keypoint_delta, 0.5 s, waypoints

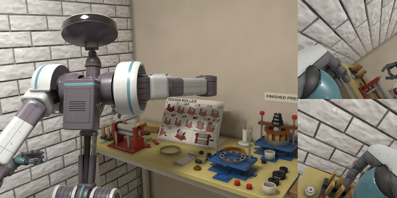R -228 469 1829, -16 98 10, -59 -18 78, 9, tips 28 30 154, 29 85 155, 8 34 112. L -614 593 1446, 96 4 28, 28 3 -96, 60, tips 21 -18 153, 30 -98 155, 6 -98 154. Base. Camera 675, -1 20 98, 100 5 0

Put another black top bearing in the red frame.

R530490529499501496501499508t500500500i500500500m500503486 L500499500498500506500501497t500500500i500500500m500500500 B500500500
